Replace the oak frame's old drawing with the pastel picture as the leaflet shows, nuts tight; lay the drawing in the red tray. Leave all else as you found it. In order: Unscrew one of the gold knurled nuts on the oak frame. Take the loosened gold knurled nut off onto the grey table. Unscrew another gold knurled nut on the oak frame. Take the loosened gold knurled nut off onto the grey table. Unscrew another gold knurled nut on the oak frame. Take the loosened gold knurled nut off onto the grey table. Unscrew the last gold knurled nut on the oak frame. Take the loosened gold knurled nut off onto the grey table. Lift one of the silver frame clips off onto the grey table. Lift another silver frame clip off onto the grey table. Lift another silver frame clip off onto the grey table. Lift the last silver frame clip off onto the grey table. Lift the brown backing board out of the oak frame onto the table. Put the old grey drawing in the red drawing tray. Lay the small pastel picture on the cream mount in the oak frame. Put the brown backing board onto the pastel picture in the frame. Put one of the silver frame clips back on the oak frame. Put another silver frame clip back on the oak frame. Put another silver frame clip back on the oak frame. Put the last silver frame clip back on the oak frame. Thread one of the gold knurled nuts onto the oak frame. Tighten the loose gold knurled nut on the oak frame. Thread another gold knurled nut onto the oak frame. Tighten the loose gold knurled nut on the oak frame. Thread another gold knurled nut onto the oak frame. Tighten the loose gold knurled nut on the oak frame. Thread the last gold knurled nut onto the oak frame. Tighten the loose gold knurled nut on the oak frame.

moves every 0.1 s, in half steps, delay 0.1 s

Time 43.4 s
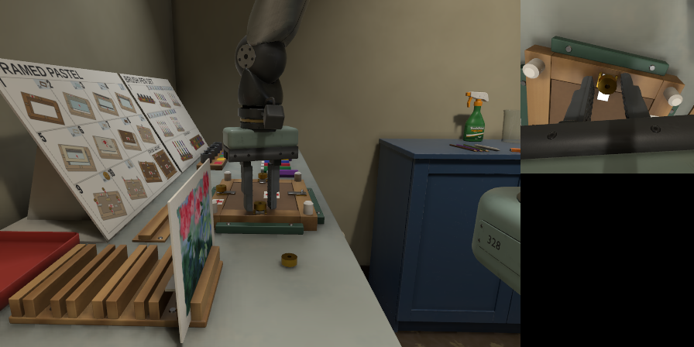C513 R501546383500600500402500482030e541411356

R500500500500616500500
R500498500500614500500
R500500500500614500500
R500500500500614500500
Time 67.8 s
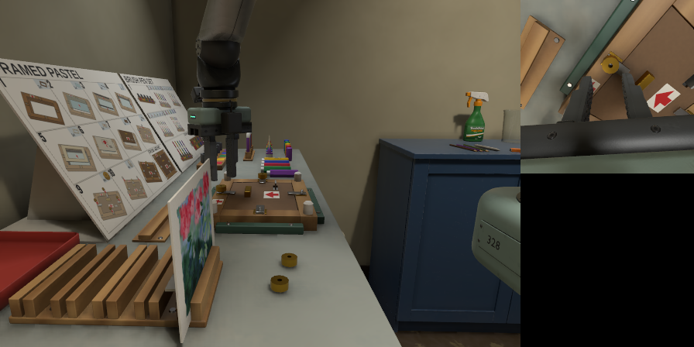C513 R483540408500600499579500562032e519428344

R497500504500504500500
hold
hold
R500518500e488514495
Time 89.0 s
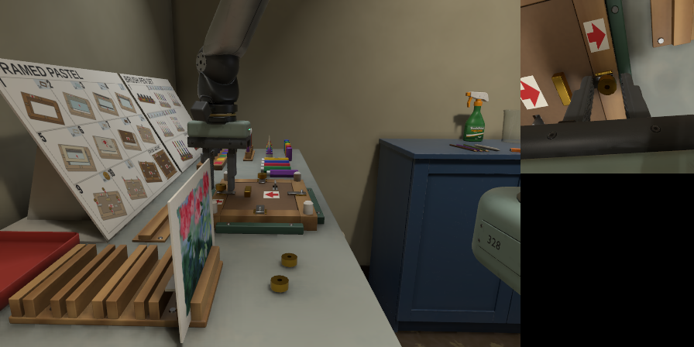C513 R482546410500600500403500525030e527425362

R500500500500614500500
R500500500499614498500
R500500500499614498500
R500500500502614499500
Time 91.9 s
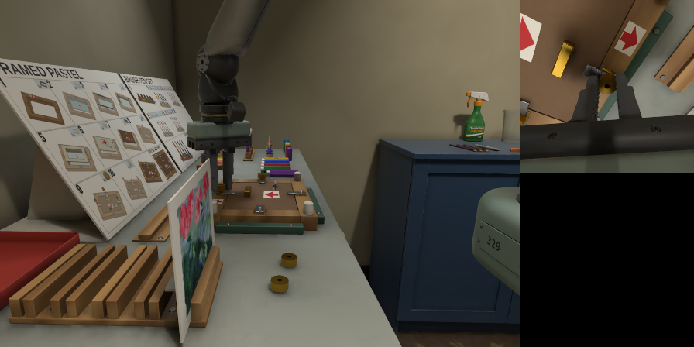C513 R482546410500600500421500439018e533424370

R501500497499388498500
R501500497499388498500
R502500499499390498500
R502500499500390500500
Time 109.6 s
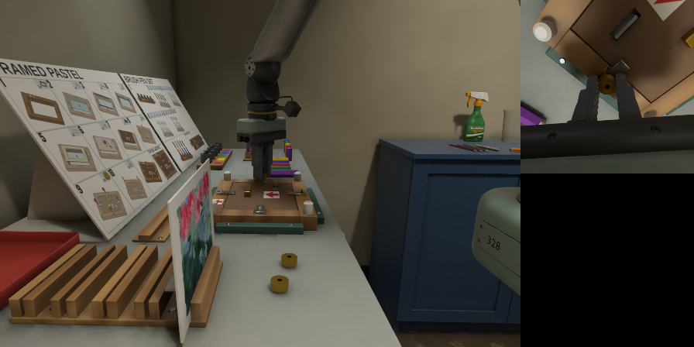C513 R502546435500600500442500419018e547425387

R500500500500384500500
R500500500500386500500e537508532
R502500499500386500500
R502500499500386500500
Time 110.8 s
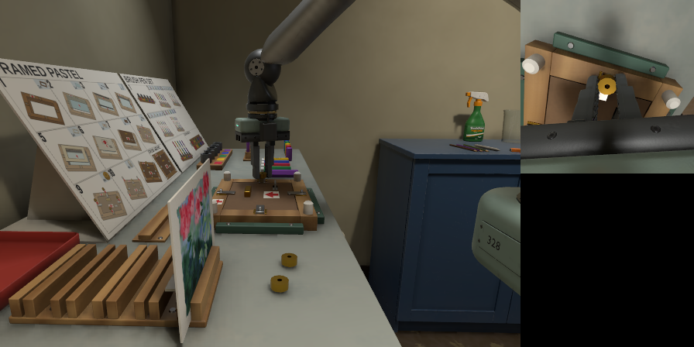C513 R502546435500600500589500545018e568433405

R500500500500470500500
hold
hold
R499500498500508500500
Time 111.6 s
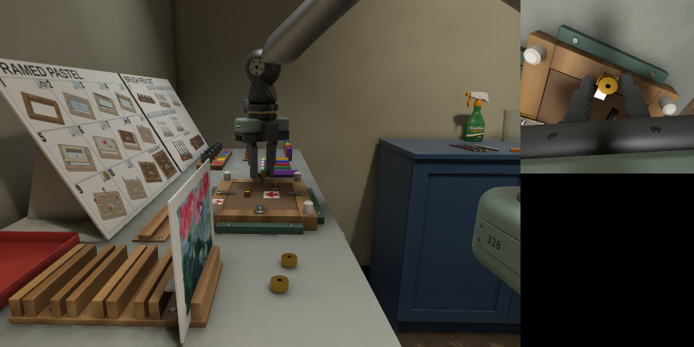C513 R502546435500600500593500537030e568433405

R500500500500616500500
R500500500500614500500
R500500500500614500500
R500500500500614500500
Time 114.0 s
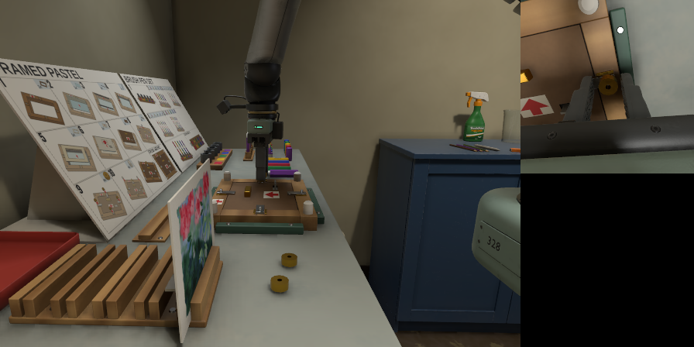C513 R502546435500600499525501597030e526431369

R500500500502588499500
R500500500500560500470
R500500500500530500500
hold
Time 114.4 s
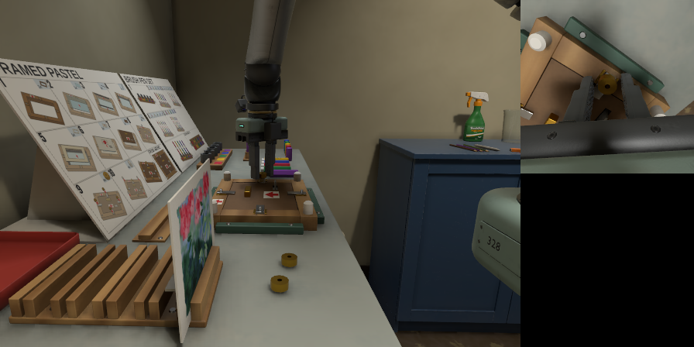C513 R502546435500600500580500560019e520434364

hold
R500500500500500500500
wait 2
R500500500500450500500
R500500500500402500500
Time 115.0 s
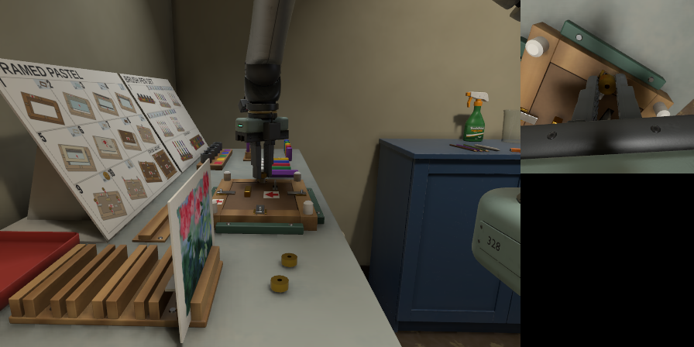C513 R502546435500600500579500561018e520434364

R500500500500386500500
R500500500500386500500
R500500500500386500500
R499500498498384501500
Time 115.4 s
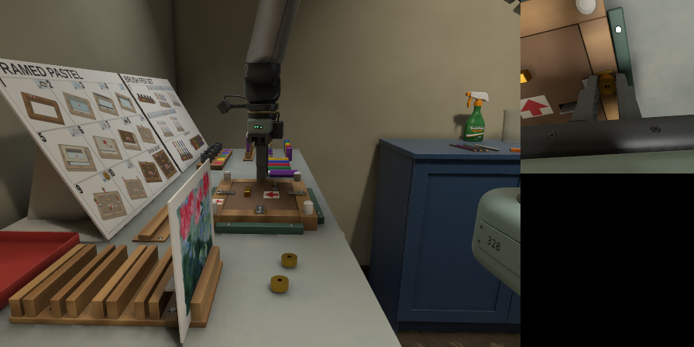C513 R502546435500600500504500600018e526430369

R499500498498384501500
R499500498500386500500
R499500498500386500500
R499500498498384501500
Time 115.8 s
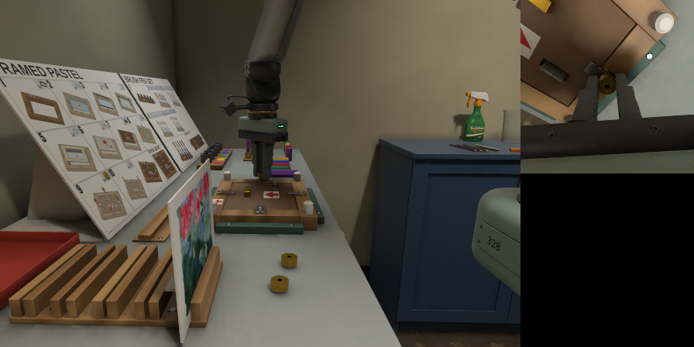C513 R502546435500600501425500566018e533427375

R499500498497386499500e536492533
R499500498499386498500
R499500498500386500500
R501500497498386501500
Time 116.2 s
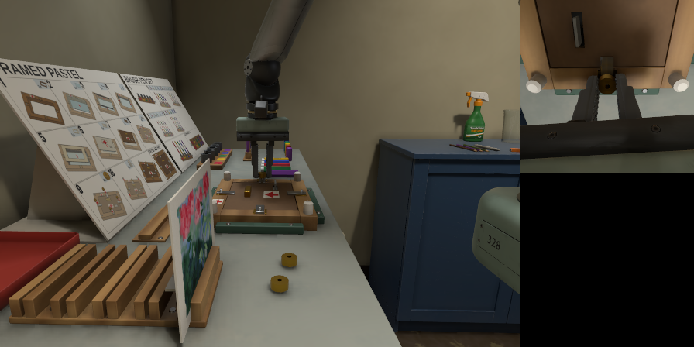C513 R502546435500600501401500483018e540425381

R501500497498384501500
R501500497499384498500
R501500497499386498500
R499500498500386500500
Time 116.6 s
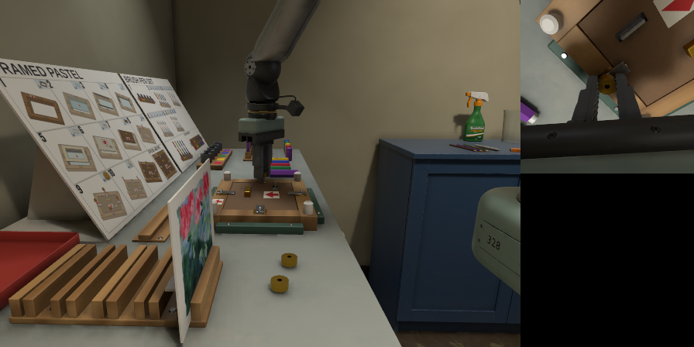C513 R502546435500600500451500413018e547425387

R500500500498386501500
R500500500500386500500
R500500500500384500500
R500500500500384500500e537514532
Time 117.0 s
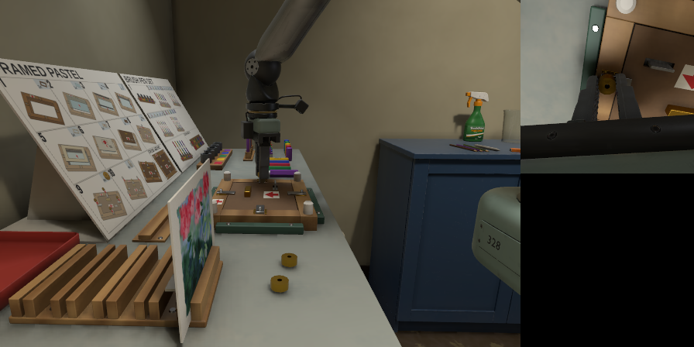C513 R502546435500600500537500407018e554426393

R500500500500386500500
R500500500500386500500
R500500500500386500500
R500500500500386500500
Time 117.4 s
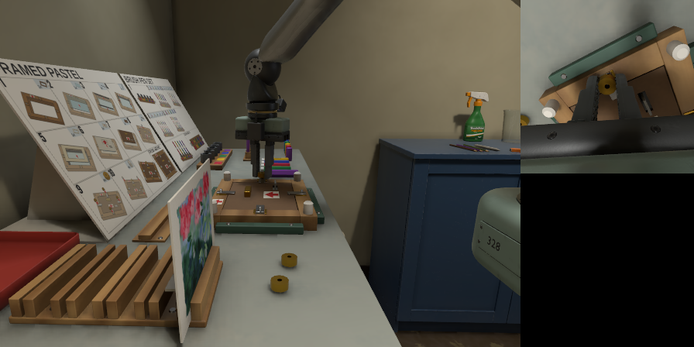C513 R502546435500600500595500470018e562429400

R500500500500386500500
R500500500500390500500
R500500500500412500500
R500500500500440500512
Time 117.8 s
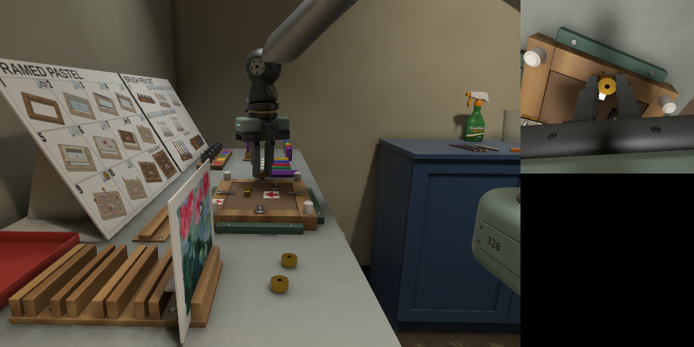C513 R502546435500600500586500552018e568433405

R500500500500470500500
R500500500500490500500
hold
hold
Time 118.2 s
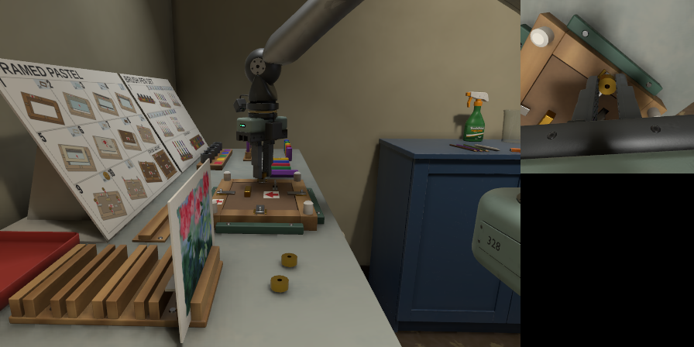C513 R502546435500600500573500568018e570434407

hold
R500500500500508500500
R500502500500550500500
R499502498500594500500
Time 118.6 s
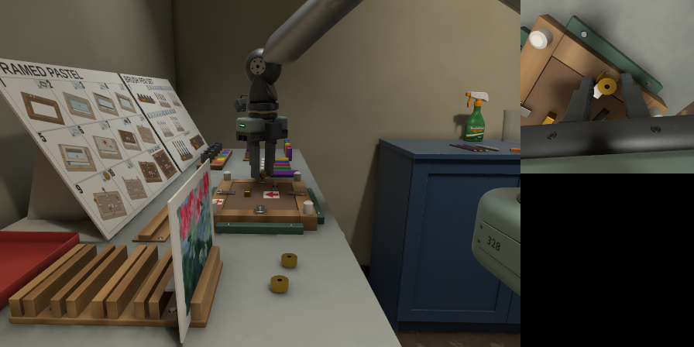C513 R502546435500600500578500562030e570434407

R499498498500612500500e473482478
R500498500500614500500
R501500502500614500500
R500500500500614500500
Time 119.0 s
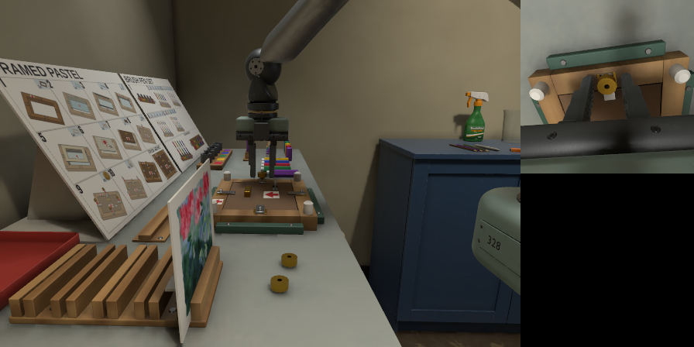C513 R502546435500600500598500482030e565430402

R500500500500616500500
R499500498500616500500
R500500500499614498500
R500500500500614500500
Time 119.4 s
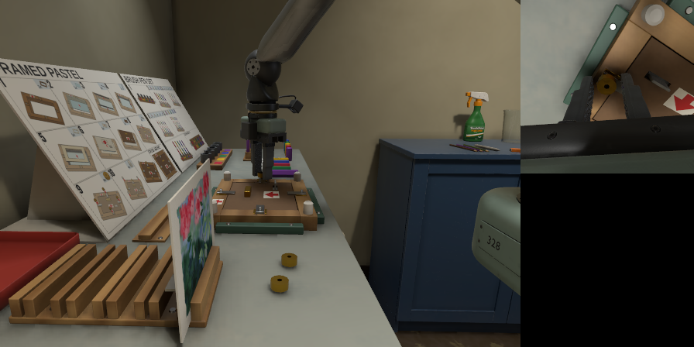C513 R502546435500600500547500412030e557427396

R500500500500614500500
R500498500500614500500
R500500500500614500500
R500500500500614500500
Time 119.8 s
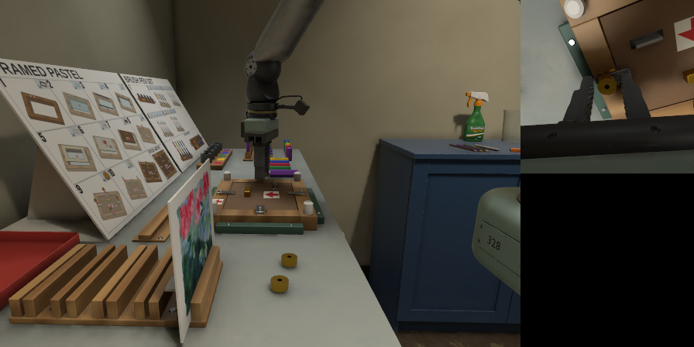C513 R502546435500600500462500408030e550425390

R500500500500614500500e473500478
R500500500500616500500
R500502500500616500500
R499500498500614500500
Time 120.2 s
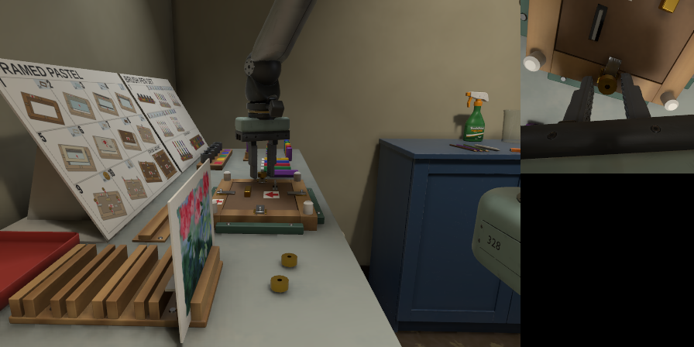C513 R502546435500600500404500472030e543425384

R500500500500614500500
R502500499500614500500
R500500500500614500500
R500500500500614500500
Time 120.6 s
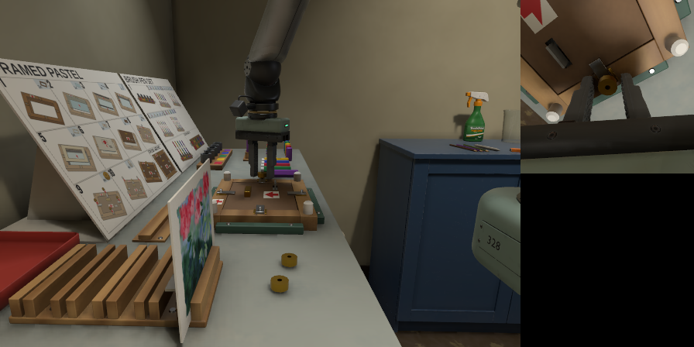C513 R502546435500600500417500556030e536426378

R500500500500614500500
R500500500500614500500
R500500500500616500500e473514478
R500502500500614500500
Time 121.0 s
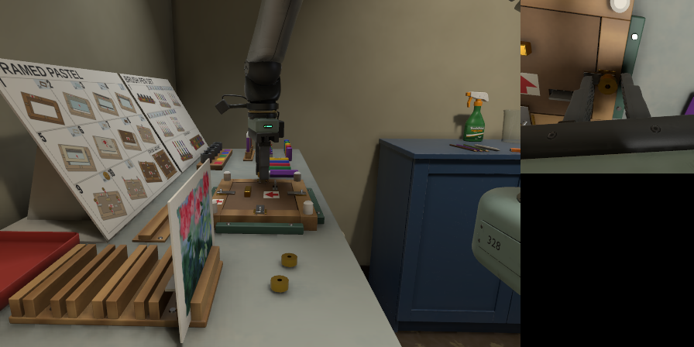C513 R502546435500600500492500600030e529429371

R500500500500614500500
R500500500500610500500
R500500500500588500500
R500500500500560500470
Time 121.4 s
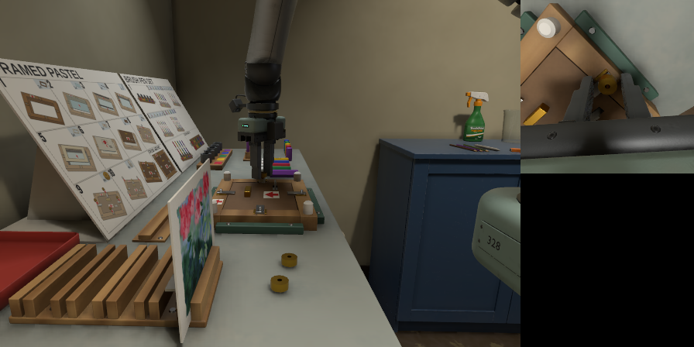C513 R502546435500600500569500572030e522432366

R500500500502530499500
hold
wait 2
R500500500500500500500
hold
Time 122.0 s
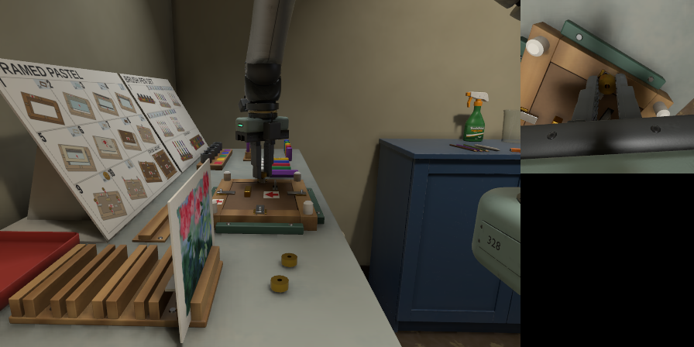C513 R502546435500600500582500557018e520434364

hold
R500500500499452498500
R500500500499404498500
R500500500500388500500
R500500500500388500500
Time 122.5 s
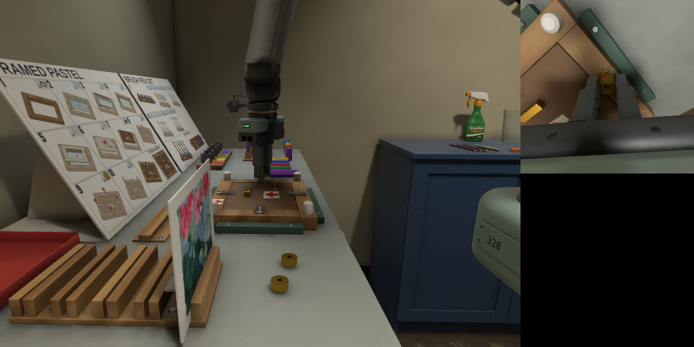C513 R502546435500600500548500588018e523432366

R500500500500388500500
R499500498498388501500
R499500498498388501500
R499500498500388500500
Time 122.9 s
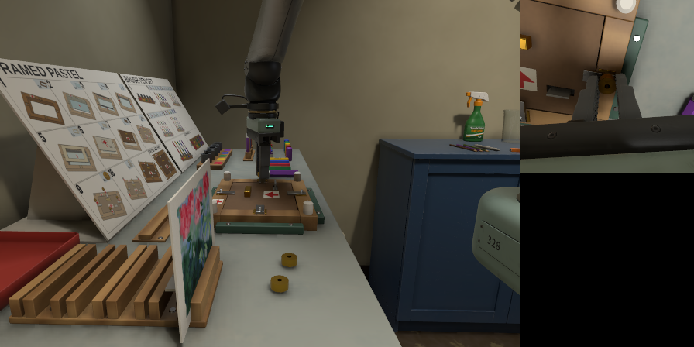C513 R502546435500600500464500593018e529428372

R499500498500388500500
R499500498498390501500
R499500498497388499500e536492533
R499500498499388498500
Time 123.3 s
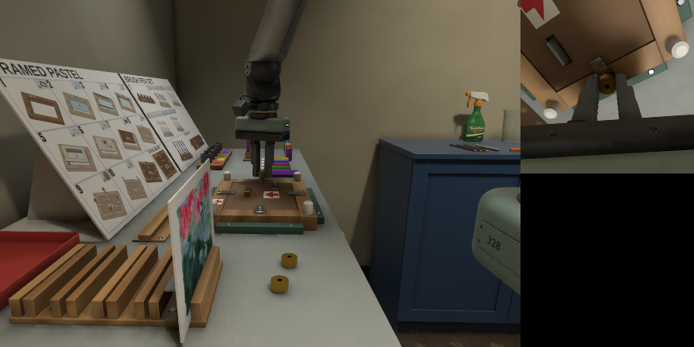C513 R502546435500600500406500533018e536426378

R501500497500390500500
R501500497498388501500
R501500497497388499500
R499500498499388498500
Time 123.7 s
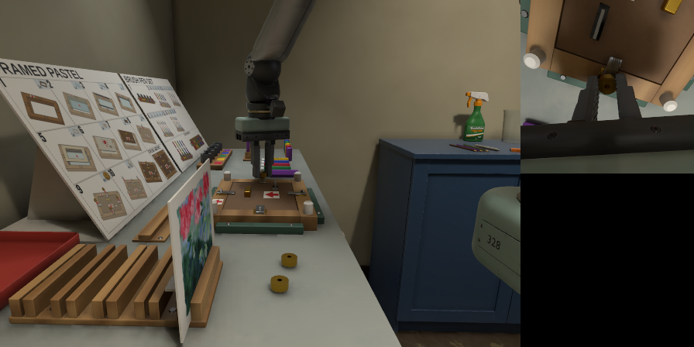C513 R502546435500600500414500449018e543425384

R499500498500388500500
R501500497500388500500
R502500499500388500500
R502500499500390500500
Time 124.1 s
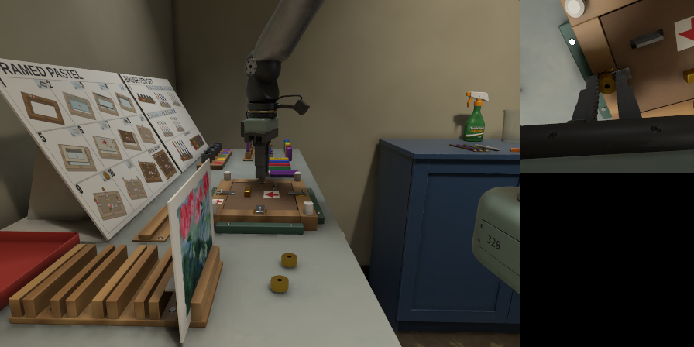C513 R502546435500600500483500401018e550425390

R500500500499390498500
R500500500499388498500
R500500500500388500500e536514531
R500500500498390501500
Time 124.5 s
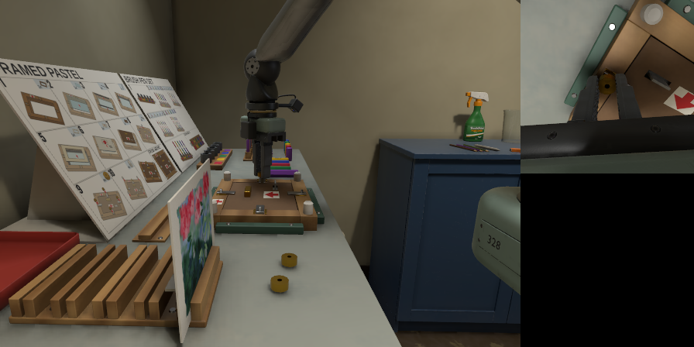C513 R502546435500600500564500423018e556427395

R500500500498390501500
R500500500500388500500
R500500500500388500500
R500500500500388500500
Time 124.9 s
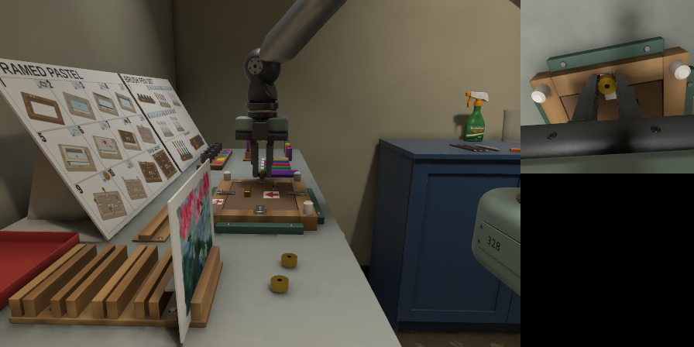C513 R502546435500600500600500499018e564430402

R500500500500388500500
R500500500500392500500
R500500500500414500500
R500500500498442501500
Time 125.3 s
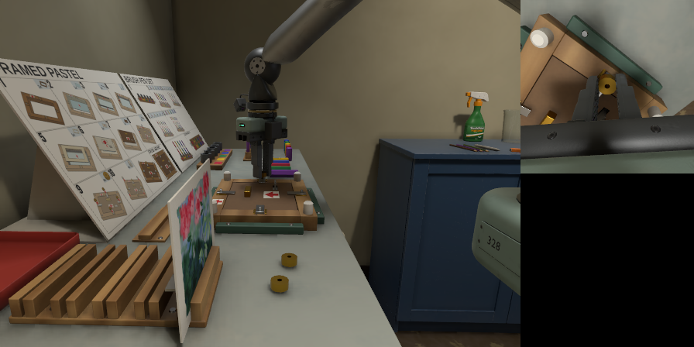C513 R502546435500600501569500573018e570434407

R499498498498470501500
R500496500
R500494500
R500494500
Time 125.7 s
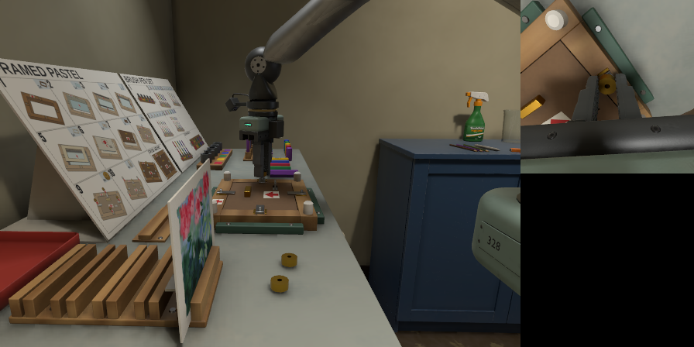C513 R502545435500600500553500585018e573436409

R500496500
hold
hold
R505484504500506500500
R512472510500514500500
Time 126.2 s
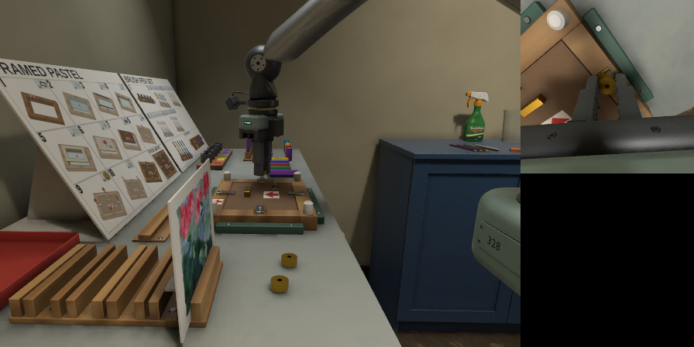C513 R502544435500600500553500585018e573435408

R533476528500522500500
R555488550499528498500e539494505
R575496565500532500500e548500509
R579504569500534500500
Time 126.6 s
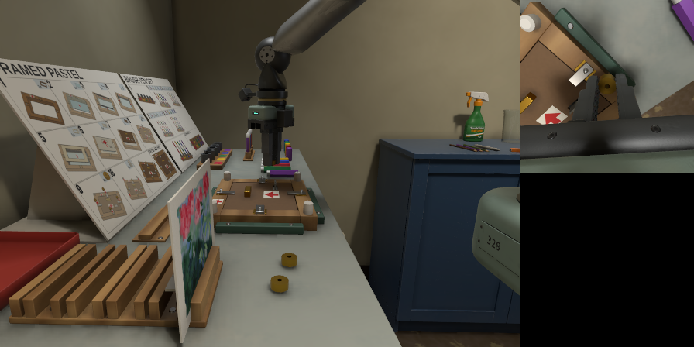C513 R510540442500600500566500575018e578433408

R563520555500534500500
R542540537502530499500
R519554519502526499500
R505560506500522500500
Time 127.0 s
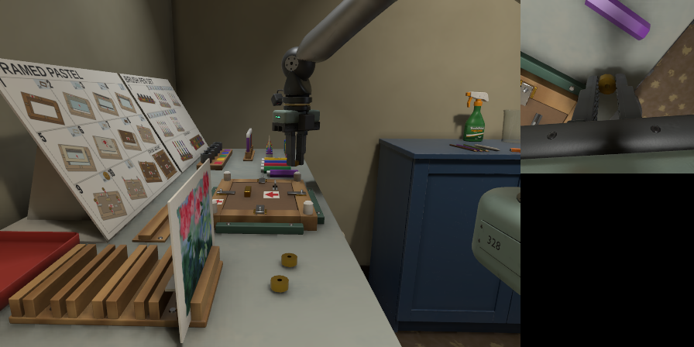C513 R523544454500600500583500556018e584435410

R500544500500512500500
R499522498500504500514
R499508498
hold
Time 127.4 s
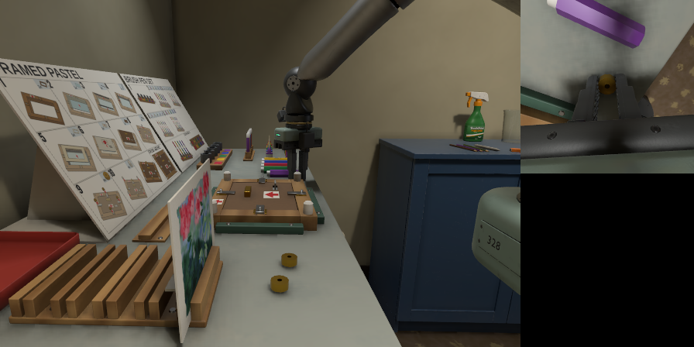C513 R524554454500600500588500547024e582439413

hold
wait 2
R500482500
R500462500
R497444495500502500500
